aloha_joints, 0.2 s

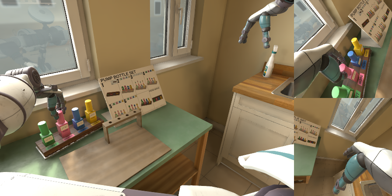R joints 128 53 -54 104 -105 105 -136, 707 -281 1319, 0 0 -100, 100 0 0, 119, tips 21 -14 152, 30 130 154, 6 130 155. L joints 125 73 -91 73 97 -58 -13, 804 660 1022, 0 1 -100, -98 18 0, 23, tips 21 -36 153, 34 -81 154, 8 -78 154. Torso joints 396. Base. Camera 36 400 1455, 86 -21 -46, -24 -97 -2
[2.185, 1.276, -1.582, 1.269, 1.695, -1.008, -0.224, 0.19, 0.021, -0.036, 0.153, 0.034, -0.081, 0.154, 0.008, -0.078, 0.154, 2.226, 0.920, -0.943, 1.818, -1.826, 1.833, -2.376, 1.00, 0.021, -0.014, 0.152, 0.030, 0.130, 0.154, 0.006, 0.130, 0.155, 0.396, 0.000, 0.000, 0.000]

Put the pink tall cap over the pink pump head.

[2.187, 1.275, -1.581, 1.265, 1.695, -1.015, -0.227, 0.07, 0.023, -0.063, 0.144, 0.032, -0.067, 0.150, 0.008, -0.067, 0.149, 2.226, 0.919, -0.943, 1.818, -1.827, 1.833, -2.376, 1.00, 0.021, -0.014, 0.152, 0.030, 0.130, 0.154, 0.006, 0.130, 0.155, 0.396, 0.000, 0.000, 0.000]
